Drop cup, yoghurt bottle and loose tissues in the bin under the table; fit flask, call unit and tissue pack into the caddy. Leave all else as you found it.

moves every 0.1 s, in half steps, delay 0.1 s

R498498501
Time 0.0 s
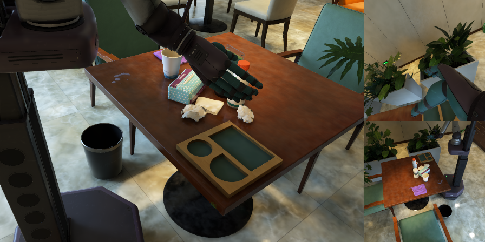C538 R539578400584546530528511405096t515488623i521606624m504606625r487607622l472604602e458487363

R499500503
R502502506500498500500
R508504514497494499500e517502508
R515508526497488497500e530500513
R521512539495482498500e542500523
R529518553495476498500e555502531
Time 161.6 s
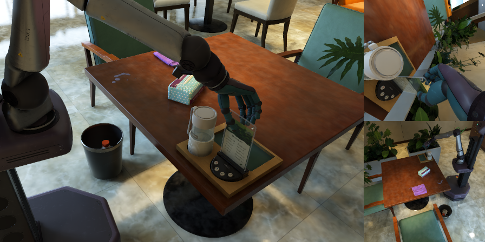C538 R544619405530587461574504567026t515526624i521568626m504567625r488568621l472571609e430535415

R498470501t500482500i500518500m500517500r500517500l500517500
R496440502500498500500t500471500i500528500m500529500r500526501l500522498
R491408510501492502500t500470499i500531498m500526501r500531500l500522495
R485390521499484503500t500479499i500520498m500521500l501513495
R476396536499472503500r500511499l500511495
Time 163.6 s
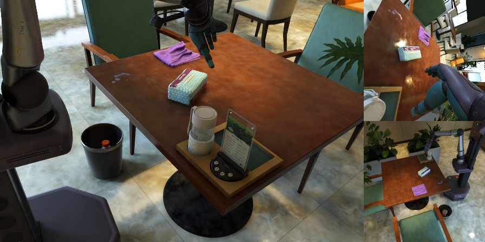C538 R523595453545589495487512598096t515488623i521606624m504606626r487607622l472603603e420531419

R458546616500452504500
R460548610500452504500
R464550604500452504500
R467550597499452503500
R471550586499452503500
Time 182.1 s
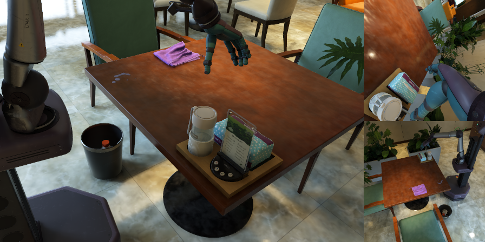C538 R535597441517593467575510565096t515481620i521612621m504613622r487613618l472610598e420531430

hold
hold
hold
hold
hold
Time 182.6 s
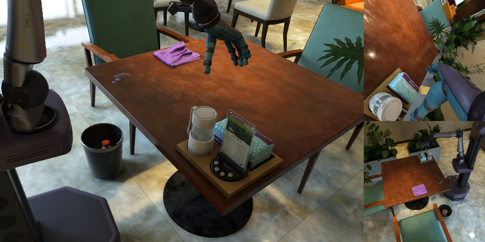C538 R535597441517593467575510565096t515481620i521612621m504613622r487613618l472610598e421531430

done
